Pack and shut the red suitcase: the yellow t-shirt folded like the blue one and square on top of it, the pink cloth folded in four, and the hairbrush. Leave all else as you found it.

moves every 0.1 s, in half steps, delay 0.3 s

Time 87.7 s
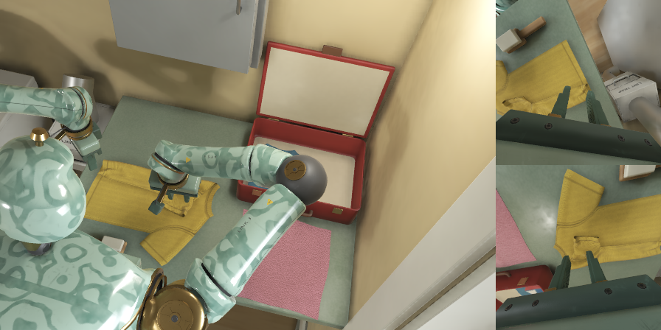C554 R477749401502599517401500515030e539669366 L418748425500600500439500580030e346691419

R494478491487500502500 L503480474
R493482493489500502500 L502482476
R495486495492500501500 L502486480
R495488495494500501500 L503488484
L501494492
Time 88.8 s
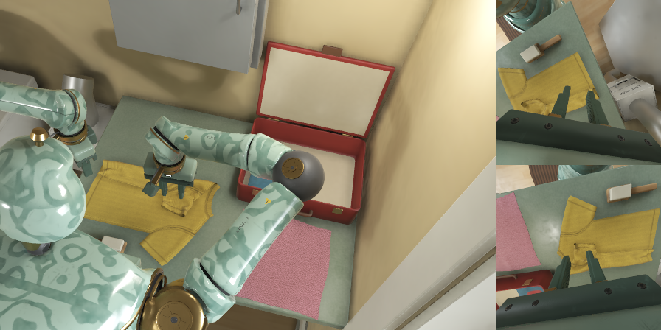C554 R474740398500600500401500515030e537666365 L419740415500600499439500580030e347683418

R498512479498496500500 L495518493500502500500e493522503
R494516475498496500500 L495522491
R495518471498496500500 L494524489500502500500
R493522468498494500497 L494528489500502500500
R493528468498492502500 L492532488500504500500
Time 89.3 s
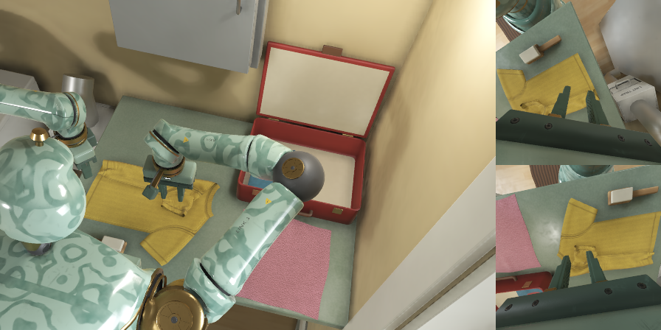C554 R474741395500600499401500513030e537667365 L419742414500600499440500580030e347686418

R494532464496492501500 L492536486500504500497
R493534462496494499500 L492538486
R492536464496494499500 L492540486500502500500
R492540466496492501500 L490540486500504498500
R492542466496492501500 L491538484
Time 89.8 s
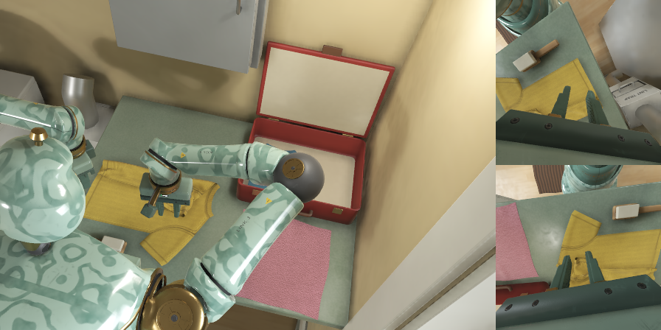C554 R472748387500600497400500508027e538670367 L417751411500600499442500581029e345691418

R494542466496492499500 L493538484500504500500
R493538470498494500500 L492536486
R495540473498496500500 L492534486500502500500
R494538475 L492530488500502500500
R496536479 L494528491
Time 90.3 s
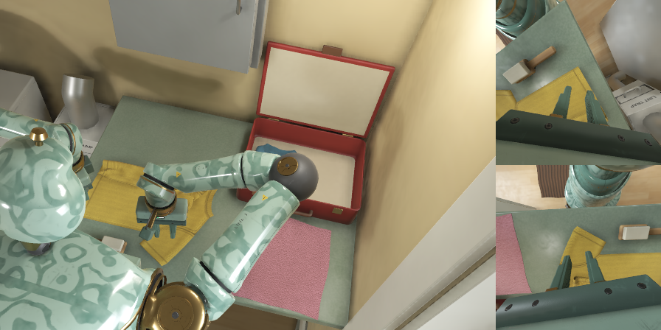C554 R470759378500600493400500501027e536676371 L415761408500600499444500583027e344698418

R497530483 L495524491500502500500
R496526487 L497518491
R498520489 L497512493500502500500
R499510494 L498506498
L498502498
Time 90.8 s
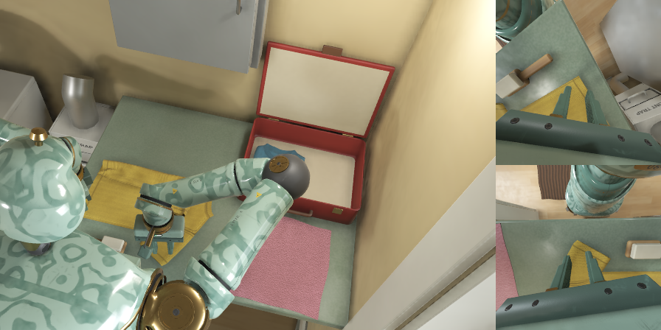C554 R468769372500600493400500499027e534682375 L413770405500600499446500584027e343704418

hold
hold
R500502500 L500502498500500500497
R500506500500500500497 L500506498
R500510498 L500510498
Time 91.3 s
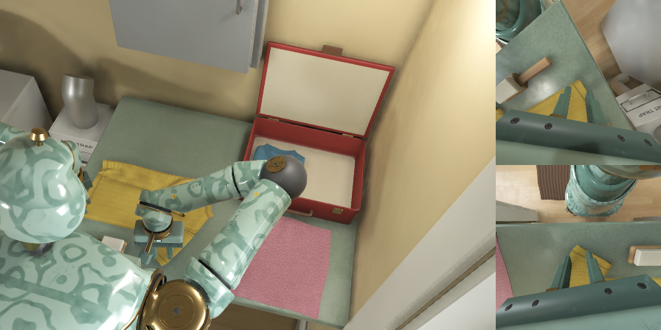C554 R468771371500600493400500500027e533684376 L412771405500600499447500585027e342705418

R498512498 L502512498
R498512498 L502512498
R500512498 L500512498
R500510500 L500510498500500500497
R500508500502500500497 L500508498
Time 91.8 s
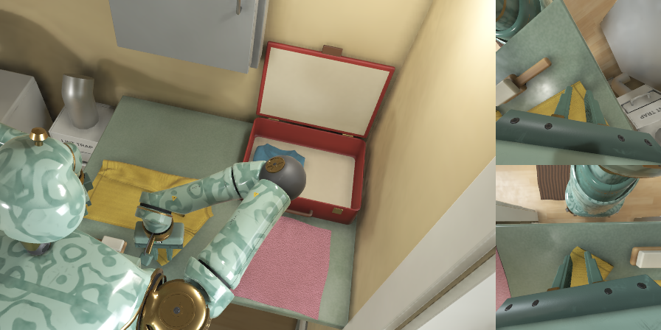C554 R468773371500600492400500499024e533686377 L413774404500600499447500585024e343707418

R500508500502500500497 L500506498
R500508498 L500506498
R500506498 L500506498
R500506498 L500506500
hold
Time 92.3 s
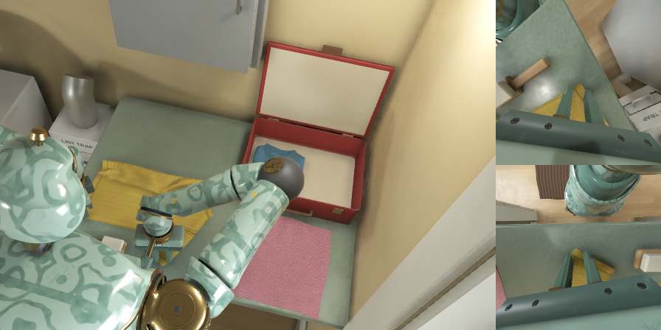C554 R468776371500600493400500500021e533687377 L413776404500600499447500585021e343709418

hold
hold
R500504498498500500497 L500504500500500500496
R500504498498500500492 L500504500500500500492
hold
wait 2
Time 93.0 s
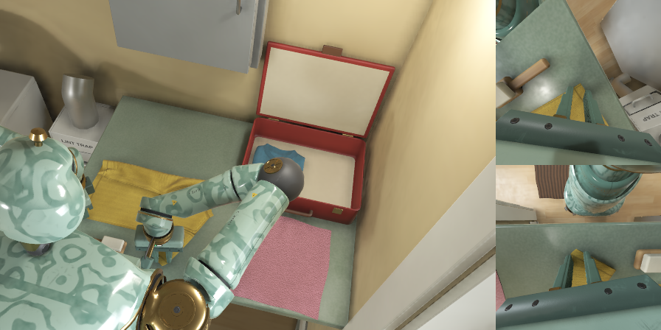C554 R468776371499600494400499499018e533688377 L413777404499600500447500585018e343709418

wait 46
R500504500498500498496 L500504498500500500496
hold
R500504500500500500500 L498504498498500500497
hold
L500504500500500500506
hold
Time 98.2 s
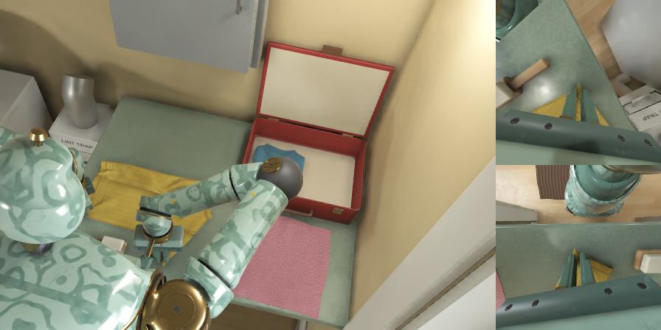C554 R468776371500600493400500499008e532688378 L413777404499600500447499585009e344709418

hold
hold
R502504500500500500497 L498504500498500500497
hold
R500504498498500500505 L500504500500500500505
hold
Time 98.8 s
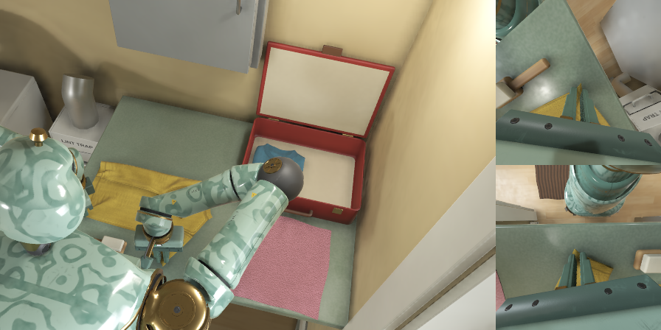C554 R468776371500600493400500499008e532688378 L413777404500600500447500585008e343709418

hold
L498504500500500500497
R500504500500500498495
hold
R500504500500500500500
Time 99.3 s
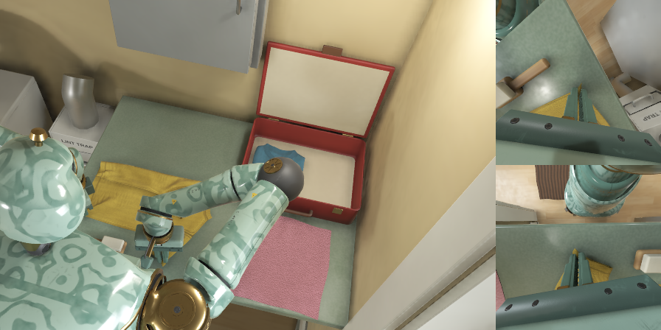C554 R468776371499600493400499499004e533688378 L413777404500600500447500585005e343709418

hold
hold
hold
hold
hold
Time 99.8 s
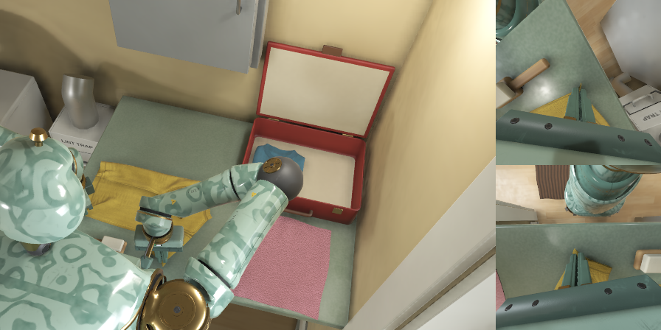C554 R468776371500600493400500499002e532688378 L413777404500600500447500585002e343709418

R502498502 L500504500498500500500
R503494507498500500500 L500502500
R504488511498502500500 L500502500496500501500
R503482515498504500500 L500500500
R503480517498502502500 L500498500496500501500
R505478519496502501500 L500498500496500501500
R506474523496504499500 L500496500496500501500
R506472525496504499500 L500492498496500501500
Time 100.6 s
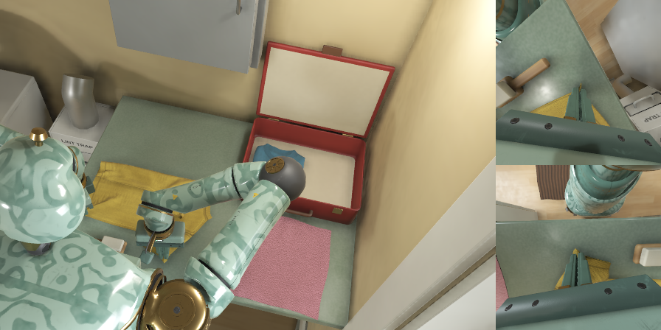C554 R469774373500600492400500501002e533686377 L413777404499600498447501585002e343709418

R505470527498504500500 L500492500494500501500
R507468530498504500500 L500492500494500501500
R507470530496506501500 L500492502489500502500
R507470532494508501500 L499490504485500503500
R507470532494508501500 L503488509481500505500
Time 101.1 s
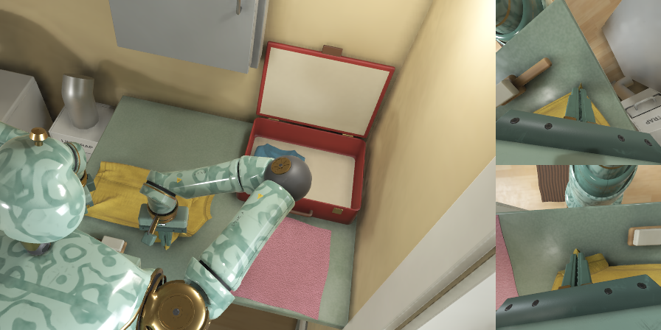C554 R470767380499599489400500504002e535681374 L413775404498600494447505585002e344708418

R505472531494508501500 L504486513479500504500
R505474529494508501500 L503486515479500504500
R505476527494508499500 L503488515481500505500
R506478523496508499500 L503490515483500505500
R504480521498506500500 L503492515485500503500
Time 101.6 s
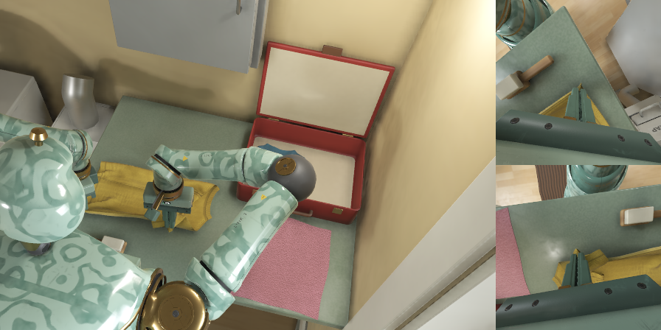C554 R472760388498599484400499510002e536678372 L413773406495598480446515583002e345706419

R503484517498504500500 L502492513489500504500
R502488513498504500500 L503492509491500503500
R501494506 L501496504
R500498502
hold
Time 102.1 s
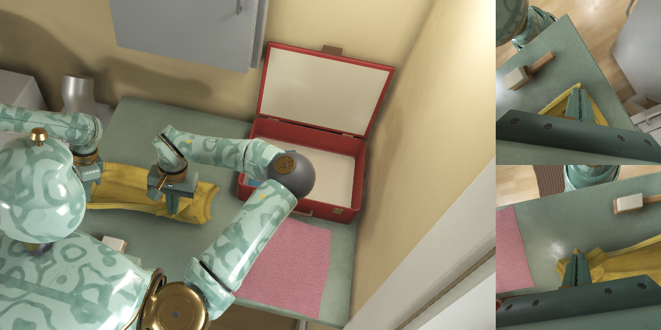C554 R473754394497598480401500516002e535676372 L414770410491593465446525580002e349705420

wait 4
R500502498
R501504496
R499506494 L498500500
R499508494 L498502500
R499510494
